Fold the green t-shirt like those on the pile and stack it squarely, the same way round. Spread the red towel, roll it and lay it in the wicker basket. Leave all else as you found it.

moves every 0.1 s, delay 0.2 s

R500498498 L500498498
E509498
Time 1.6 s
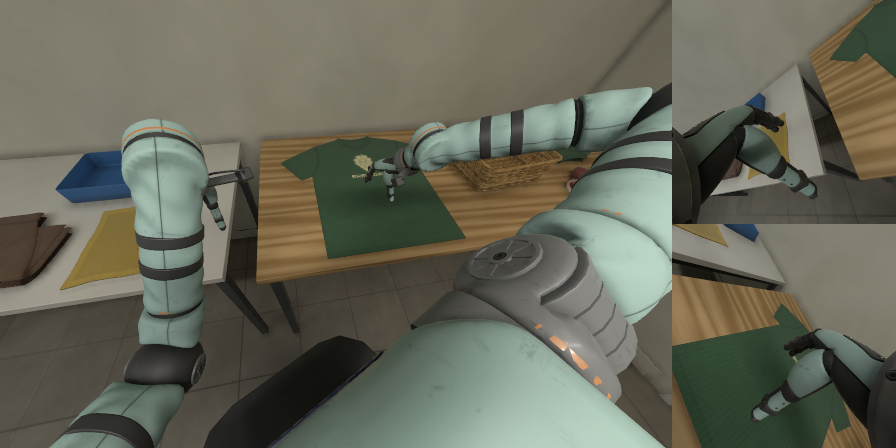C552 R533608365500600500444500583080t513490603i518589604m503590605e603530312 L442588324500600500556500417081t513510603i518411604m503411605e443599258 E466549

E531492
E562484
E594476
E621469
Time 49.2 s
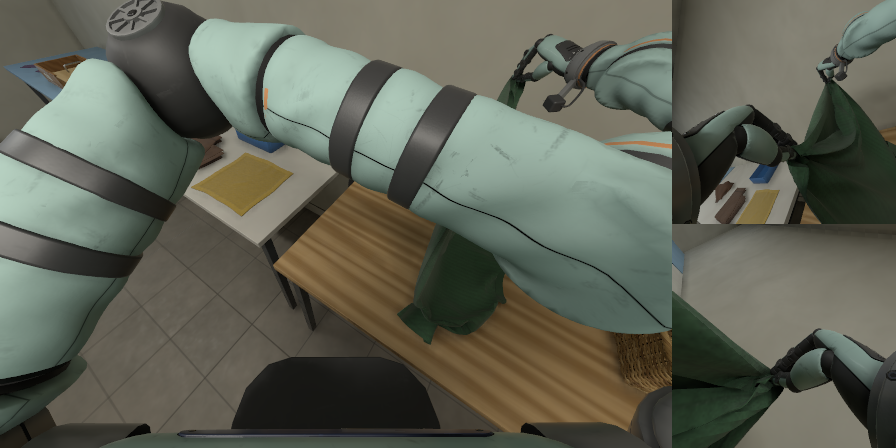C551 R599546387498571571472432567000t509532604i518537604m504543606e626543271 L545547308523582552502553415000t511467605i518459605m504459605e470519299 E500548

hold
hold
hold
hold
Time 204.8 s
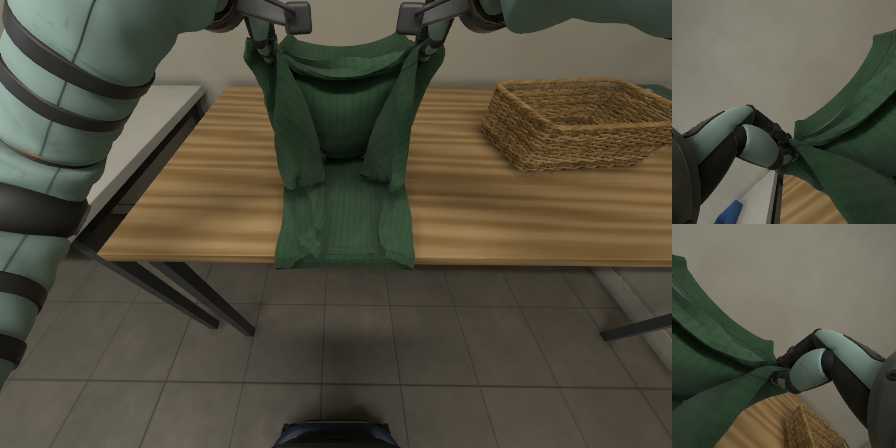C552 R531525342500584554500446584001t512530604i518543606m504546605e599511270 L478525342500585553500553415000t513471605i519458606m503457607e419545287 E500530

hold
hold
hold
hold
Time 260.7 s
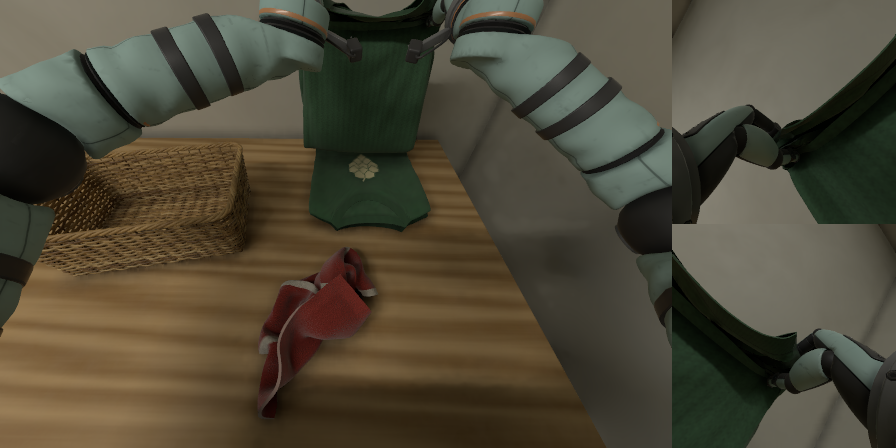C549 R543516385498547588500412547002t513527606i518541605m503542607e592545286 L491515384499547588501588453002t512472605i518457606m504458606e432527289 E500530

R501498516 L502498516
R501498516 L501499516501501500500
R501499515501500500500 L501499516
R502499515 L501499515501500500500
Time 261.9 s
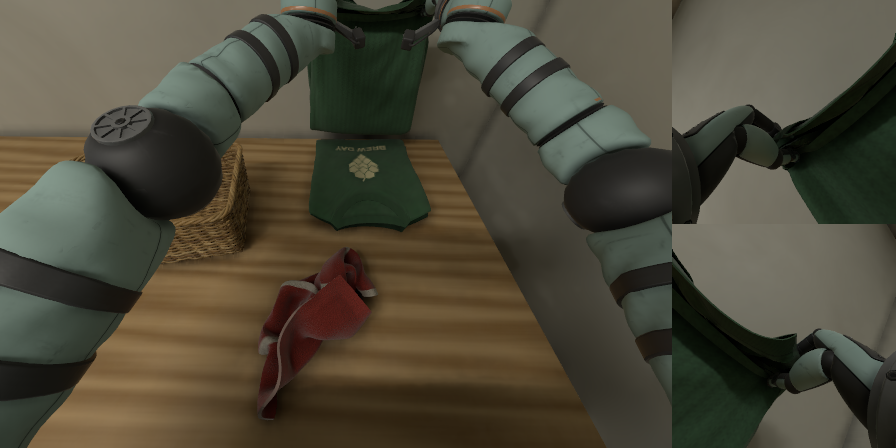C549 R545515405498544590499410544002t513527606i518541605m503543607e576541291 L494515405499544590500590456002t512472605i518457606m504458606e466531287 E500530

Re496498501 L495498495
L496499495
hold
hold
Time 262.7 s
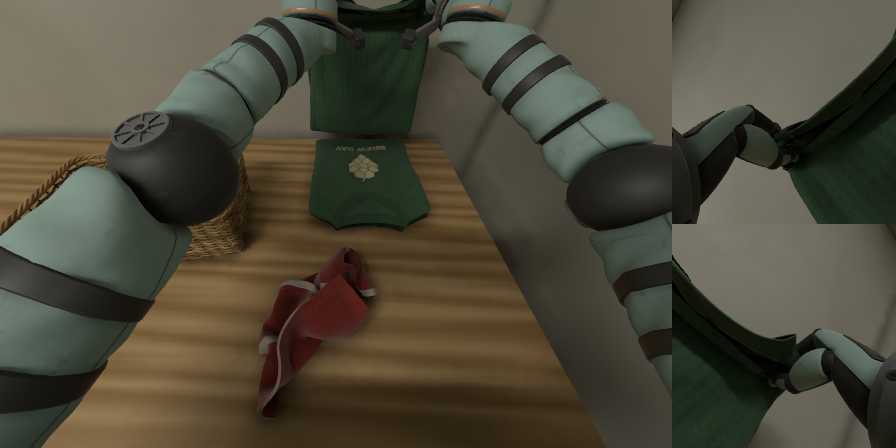C549 R545515405498544590499410544002t513527605i518542605m503543607e576540291 L494515405498544590501590456002t512472605i518457606m504458606e468531287 E500530

hold
hold
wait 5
R499500497 L497500495e494502502
R499502497 L497503495e488504505
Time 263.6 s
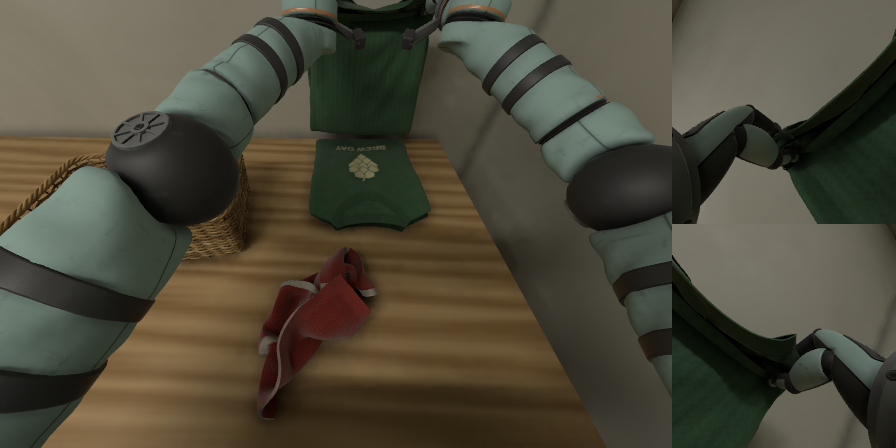C549 R545515405498544590499410544002t513527605i518542605m503543607e576540291 L494515405498544590501590456002t512472605i518457606m504458606e468531286 E500530

R500505497 L497507494499500500500e481506507
R499508497499500500500 L497509492
R499510495 L496511491499501500500
R499512494498500500500 L497513491498501499500
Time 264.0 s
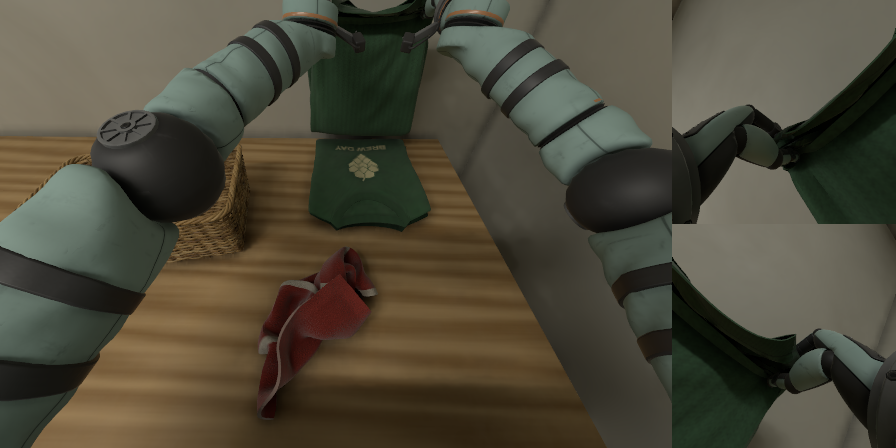C549 R545517405498544590499410544002t513527605i518542605m503543607e576541291 L494517404498545589501589455002t512472605i518457606m504458606e462532288 E500530

R500512491497500500500 L499512489497500499500
R500510488497500500500 L499510486497500500500
R500508487497500500500 L499509485497500500500
R500508486 L499509485497500500500
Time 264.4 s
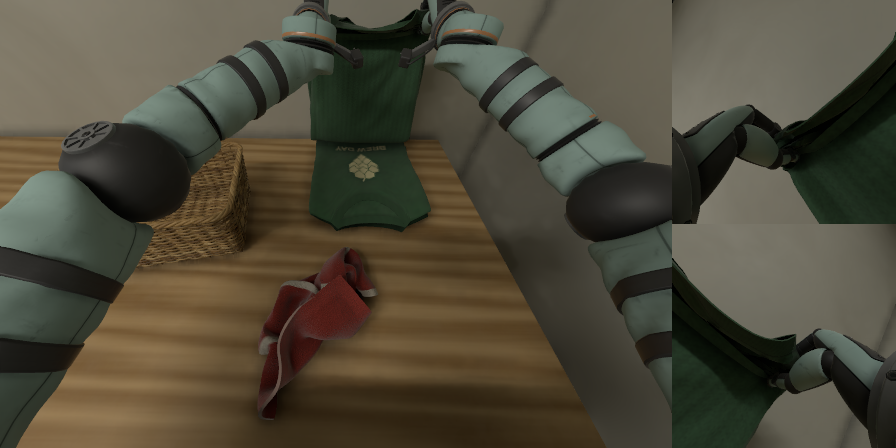C549 R545523403498547588499412547002t513527605i518541605m503543607e580545290 L493523402498547588501588453002t512472605i518457606m504458606e451535291 E500530

R500508485498500500500 L500508485
R500508486497500500500 L499508486498500500500
R500507486 L499507486498500500500
R499506485498500500500 L499507486498500500500
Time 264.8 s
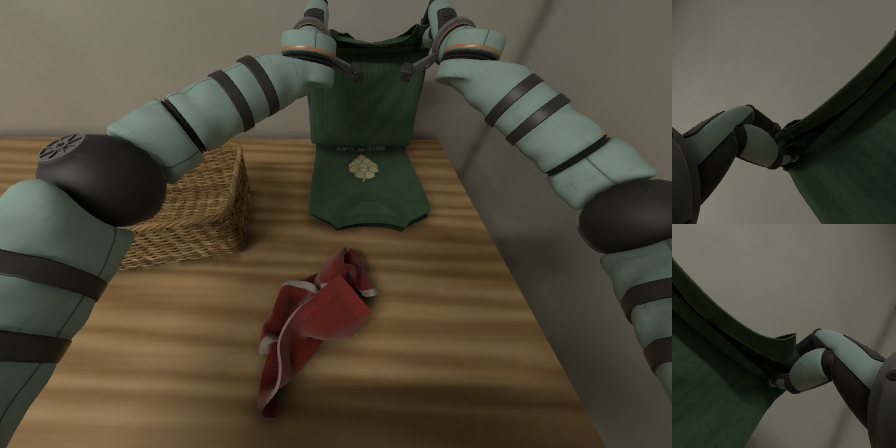C549 R545528398498550586499414550002t513527605i518541605m503543607e586549288 L493528396498551586501586449002t512472605i518457606m504458606e443538292 E500530

R499506486498500500500 L500506486498501500500
R499505488 L499505488498500500500
R500503492499500500500 L499503492
R500501495e501497500 L500501495
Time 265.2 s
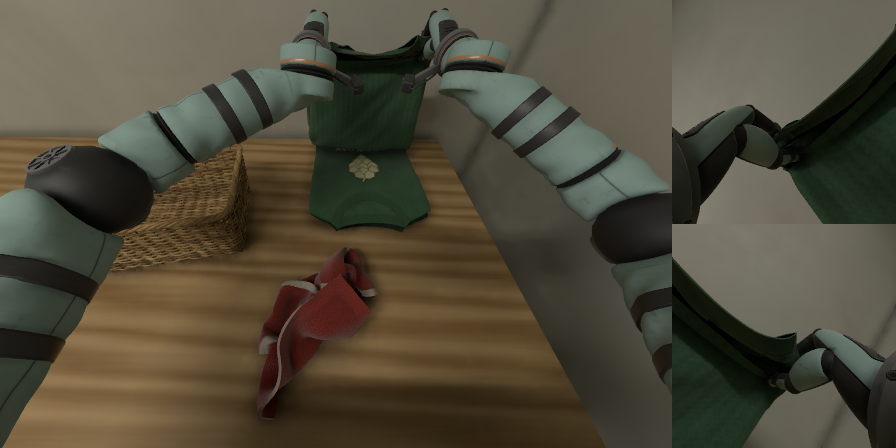C549 R545532392498553585499415553002t513527605i518541605m503543607e590552286 L493532390499553584500584447002t512472605i518457606m504458606e437541292 E500530

Re500497500
L499499497
hold
hold
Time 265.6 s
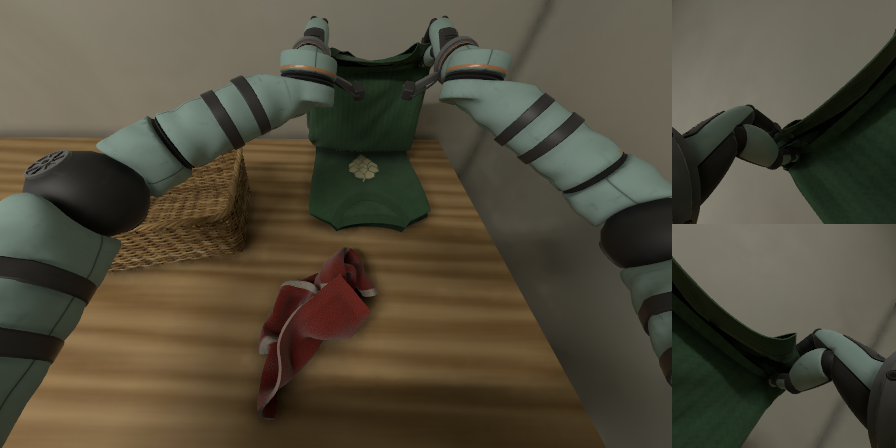C549 R546533390498554584499416554002t513527605i518541605m503543607e592552285 L493533388498554584501584446002t512472605i518457606m504458606e436542292 E500530

hold
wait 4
Le502496500
Le501488499
Le501480498
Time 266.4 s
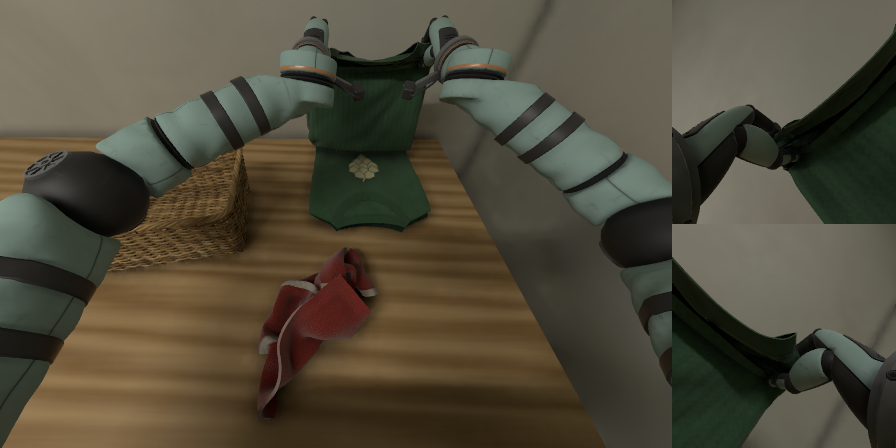C549 R546533390498554584499416554002t513527605i518541605m503543607e592552285 L493533388498554584501584446002t512472605i518457606m504458606e436543292 E500530

L500497498e504474497
Le505474496
Le507475495
L499499498499501500500e508475494
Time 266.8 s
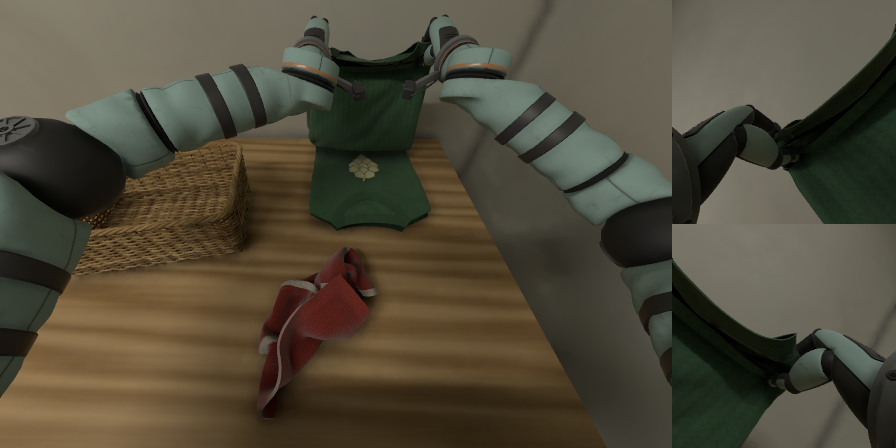C549 R545533390498554584499416554002t513527605i518541605m503543607e592552285 L493533388498554584501584446002t512472605i518457606m504458606e436534291 E500530

Le511474493
L499498498e512483496
Le508493498
hold
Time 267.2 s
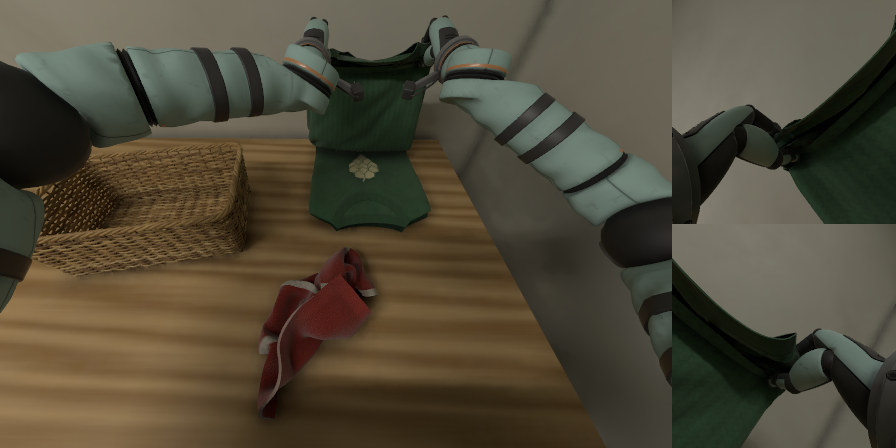C549 R546533390498554584499416554002t513527605i518541605m503543607e592552285 L493533388499554584500584446002t512472605i518457606m504458606e438522288 E500530

hold
hold
hold
hold
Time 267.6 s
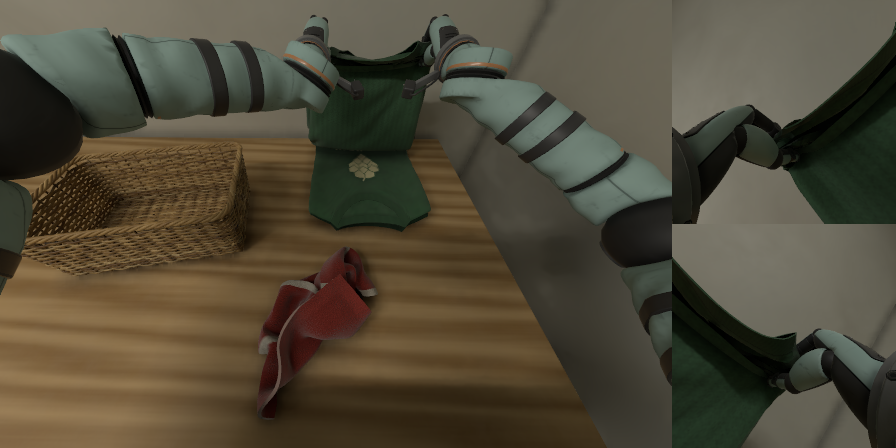C549 R546533390498554584499416554002t513527605i518541605m503543607e592552285 L493533388499555584500584445002t512472605i518457606m504458606e439519287 E500530

hold
Re501487500 L499498498
R499497498e504473498
Re503467497
Re501467496
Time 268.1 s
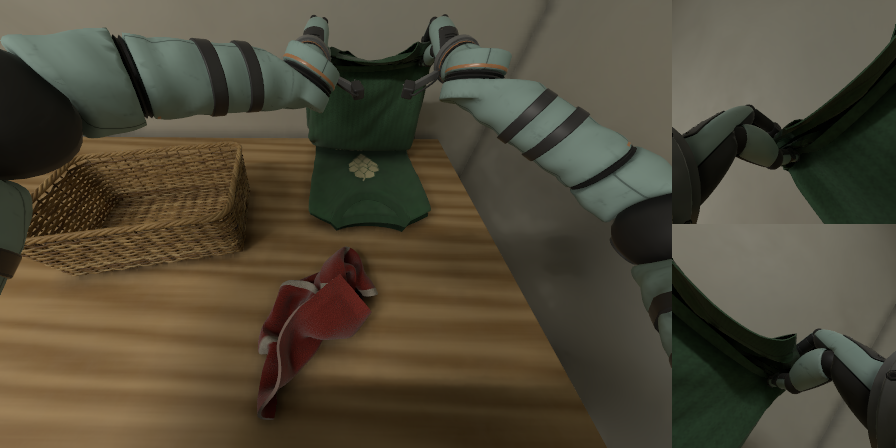C549 R545533390499554584499416554002t513527605i518541605m503543607e593549285 L493533388499555584500584445002t512472605i518457606m504458606e439519287 E500530

Re497467497
Re495468496
Re492471497
Re489471497
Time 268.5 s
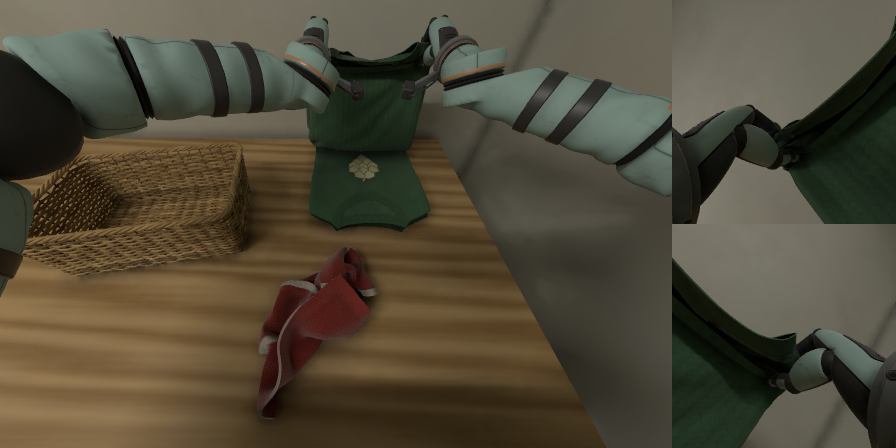C549 R545533390498554584499416554002t513527605i518541605m503543607e595535283 L493533388499555584500584445002t512472605i518457606m504458606e439519287 E500530

R499499498e487471497
Re483474497
Re481474497
Re479475497
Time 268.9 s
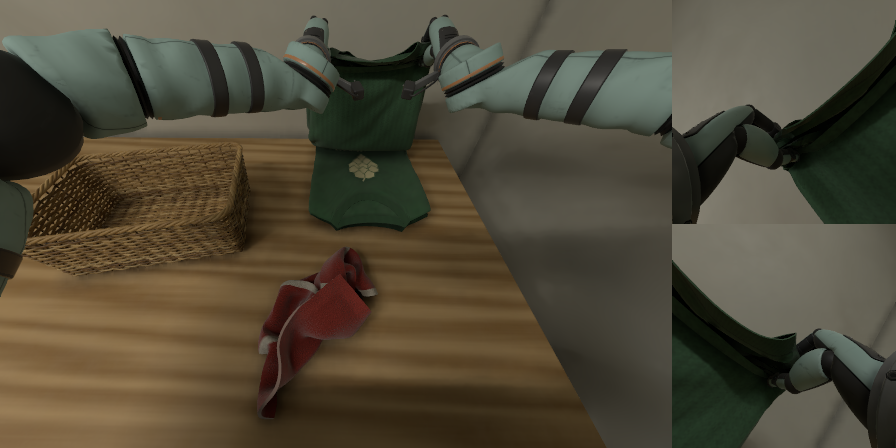C549 R545533390498554584499416554002t513527605i518541605m503543607e591521281 L493533388499555584500584445002t512472605i518457606m504458606e439519287 E500530

Re476476497
R500499497e477483499
Re487493500
R500498499
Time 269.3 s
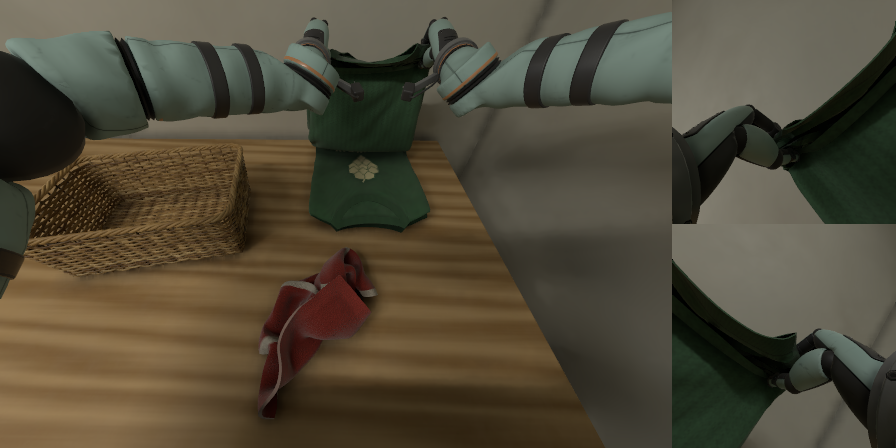C549 R545533390498554584499416554002t513527605i518541605m503543607e583509279 L493533388499555584500584445002t512472605i518457606m504458606e439519287 E500530

hold
hold
hold
hold
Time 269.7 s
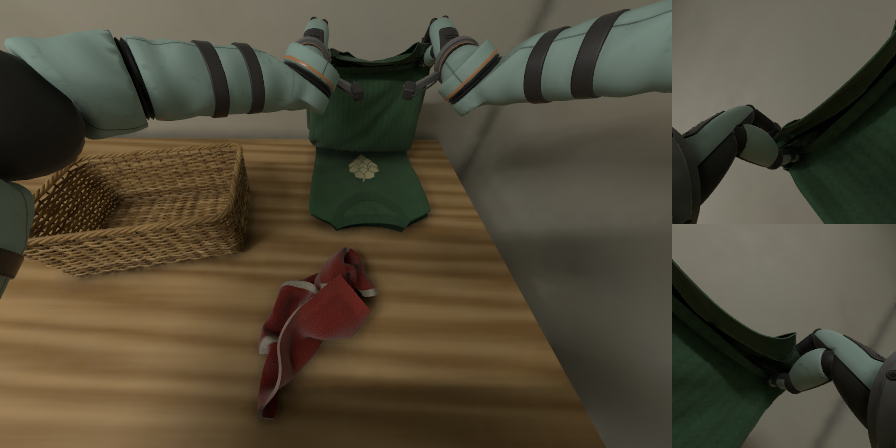C549 R546533390498554584499416554002t513527605i518541605m503543607e581506278 L493534388499555584500584445002t512472605i518457606m504458606e439519287 E500530

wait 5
R499499497 L499499496
R500501495499500500500e504506502 L499501494
R500504491e508508502 L499504491499499499500
R500507487498500500500e512508500 L500507488498499499500
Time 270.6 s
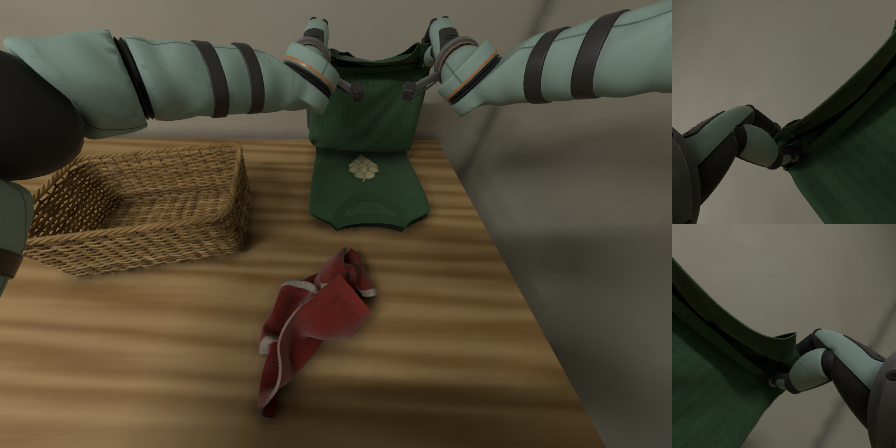C549 R545533390498554584499416554002t513527605i518541605m503543607e581506278 L493534388499555584500584445002t512472605i518457606m504458606e439519287 E500530

R500509485498500500500e513509500 L500509485498500500500
R500510483498500499500e513510500 L500510483498500500500
R500511483498500499500e513510499 L500511483498500500500
R500511483497500500500e511508499 L499511484498500500500
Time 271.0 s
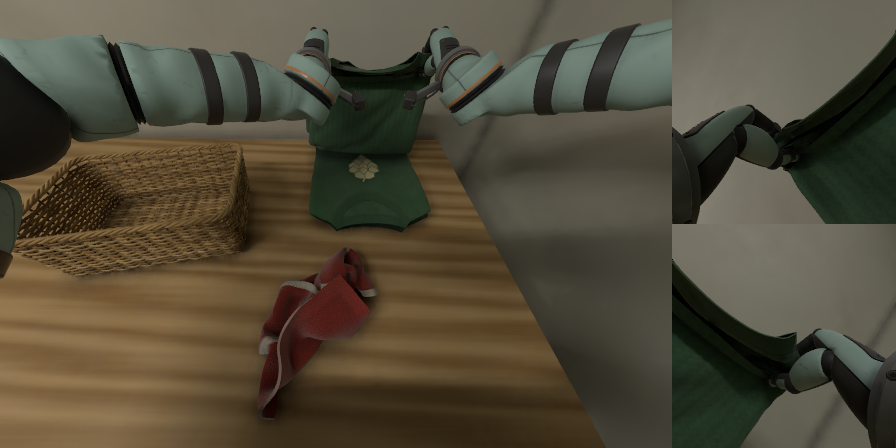C549 R546537385499556583499417556002t513527605i518541605m503542607e587509276 L493537384499557582501582443002t512472605i518457606m504458606e436519287 E500530

R499511483e508504498 L500511484497500500500
R499511483498500500500 L500511483497500500500
R500512483497500500500 L500512483498500500500
R500513484497500500500 L500513484498500500500
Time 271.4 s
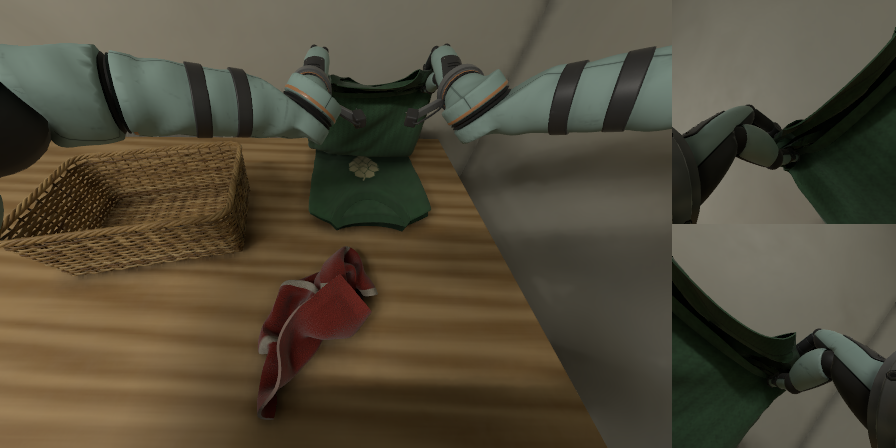C549 R546543378499559581499419559002t513527605i518541605m503542607e593511274 L494543376499559580501580441002t512472605i518457606m504458606e433519286 E500530

R499513485497499500500 L500512485497499500500
R500512485497499500500 L499512485497499500500
R500512484497500500500e502501499 L499513484497500500500
R499513484497500500500 L500513484497500500500e499503501
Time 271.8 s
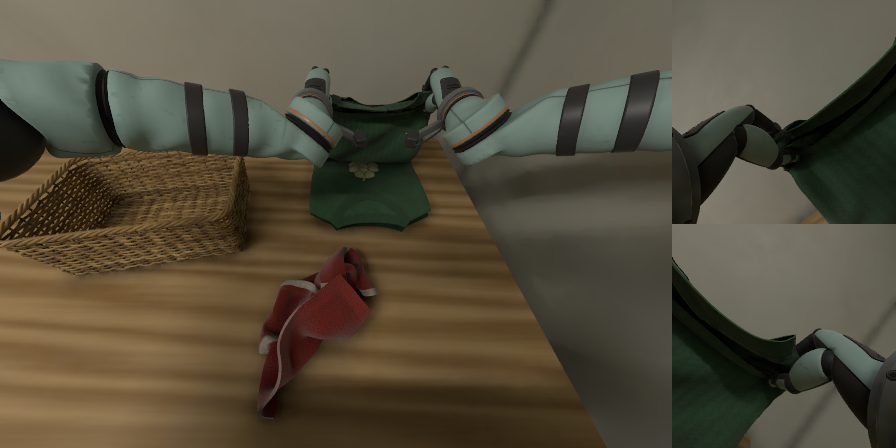C549 R546549371499563578499422563002t513527605i518541605m503542607e596512273 L494549370498562578501578438002t512472605i518458606m504458606e430520287 E500530

R499513485497500499500 L500513485497500500500e500503501
R500513485497500500500e506509501 L500513485e499505501
R500514485498500500500e509514502 L499514485498500499500e498505502
R500514486498500500500e506512502 L500515486497500500500
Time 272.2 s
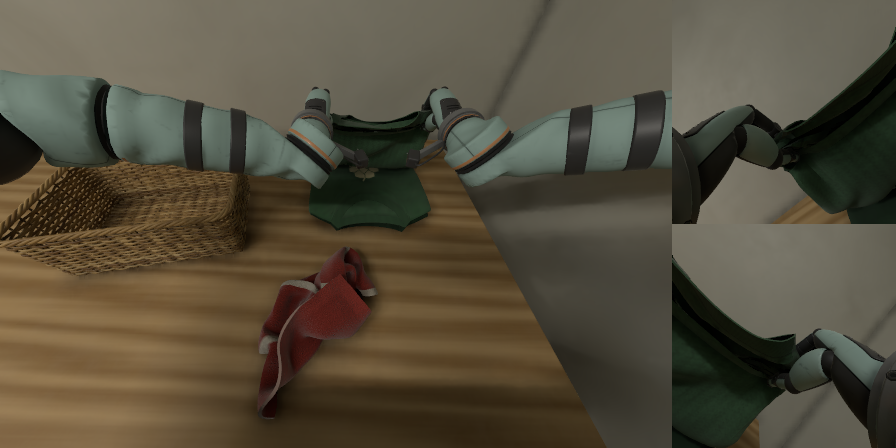C549 R546556365499566575498425566002t513527606i518541605m503542607e598512272 L494556364498566575501576434002t512472605i518458606m504458606e429522287 E500530

R500514487498500500500 L500514487497500500500
R499514486498500500500 L500514486
R499514485497500500500 L499514486498500500500i496526485
R500514486497500499500 L499514486497500500500
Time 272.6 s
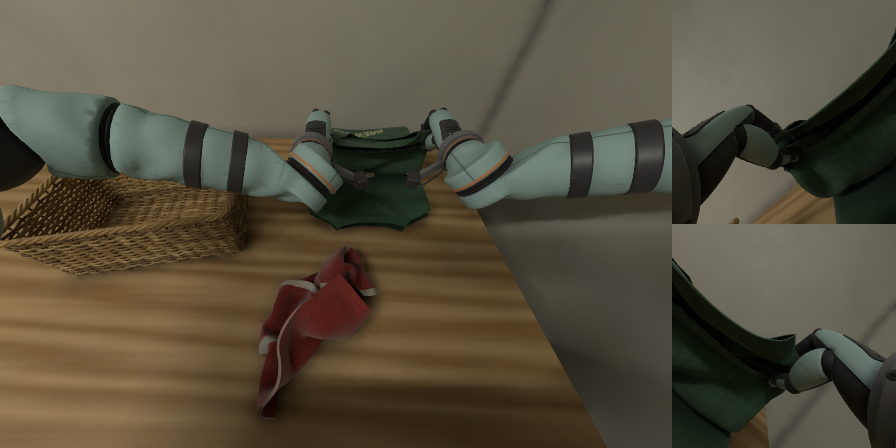C549 R546563359499568573499427568002t513527606i518541605m503542607e602516272 L494563357499568573502573432002t512472605i518458606m504458606e428523287 E500530

R500514487498500499500 L500515487497500500500
R500515488497500500500e500506503 L500515488497500500500
R499513489e497504504 L499513489
R499511491498500500500 L499511490498499500500
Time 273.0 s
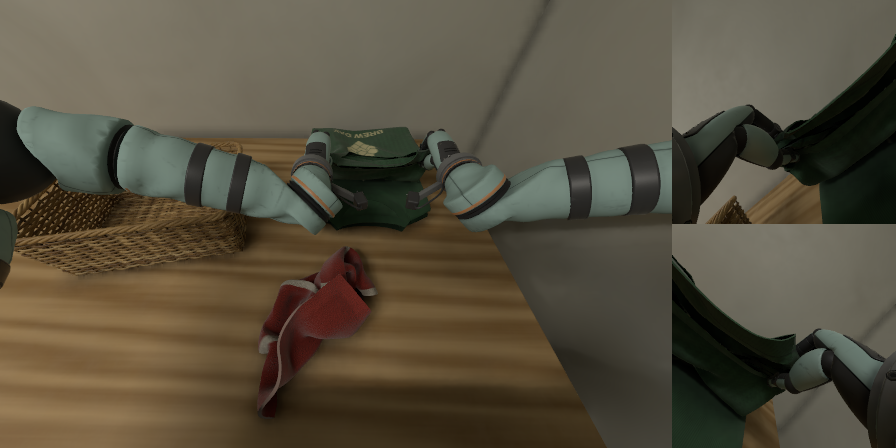C549 R546570353499571570498430571002t513527606i518541605m503542607e604519272 L494570352499571571502571429002t512472605i518458606m504458606e427527288 E500530

R500508493 L500508492
R500504495499500500500 L500504495499500500500
Le502499500
L499499499
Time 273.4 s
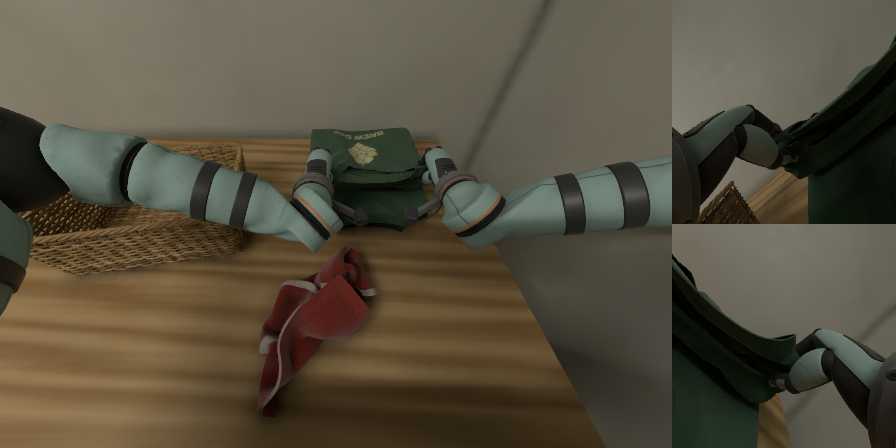C549 R546576349499573568498432573002t513527606i518541605m503542607e604521273 L494576348498573569502569427002t512472605i518458606m504458606e427530289 E500530

hold
hold
hold
hold
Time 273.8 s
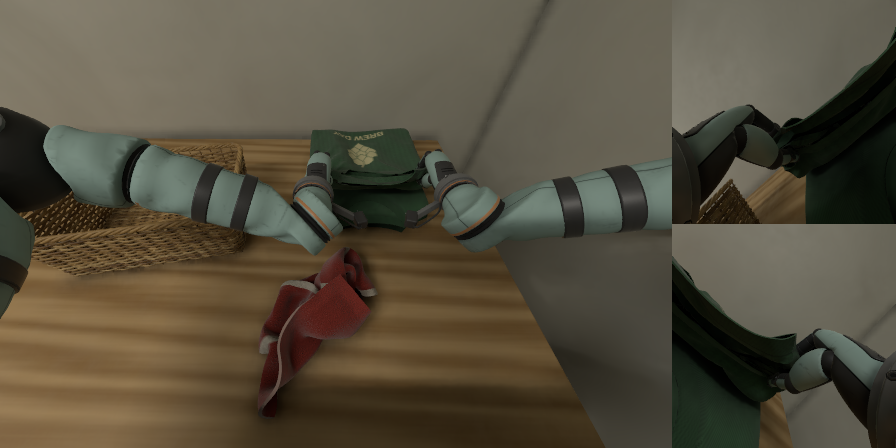C549 R546577349499574568499432573002t513527606i518541605m503542607e604521273 L494577348499573568502568427002t512472605i518458606m504458606e428530289 E500530

hold
R499498499
hold
hold
R500499499
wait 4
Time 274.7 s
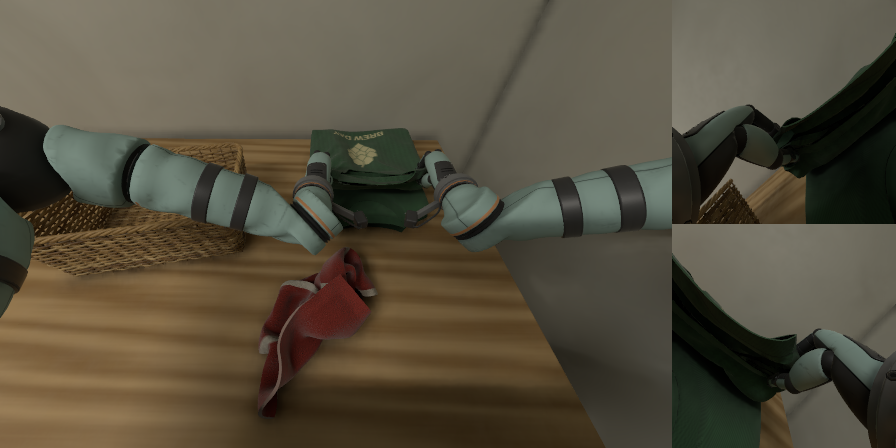C549 R546577349499573568499432573002t513527606i518541605m503542607e604521273 L494577348498573568502568427002t512472605i518458606m504458606e428530289 E500530

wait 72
R499498499e493496503
Re487485503
Re479478504
Re475476504
Re471476504
